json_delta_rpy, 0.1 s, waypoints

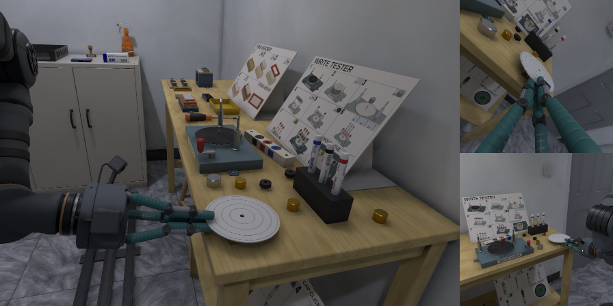R 298 -330 26, 0 -98 -22, 0 -22 98, 8. Base. Camera -97 -244 348, 87 -27 -42, -27 -96 6

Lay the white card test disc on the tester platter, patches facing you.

{"arm": {"position": {"x": -0.1, "y": 0.0, "z": 19.4}, "rotation": {"roll": 0.7, "pitch": -0.1, "yaw": 0.0}, "grip": 0.05}, "base": {"forward": -0.1, "left": 0.0, "turn_left": 0.0}}
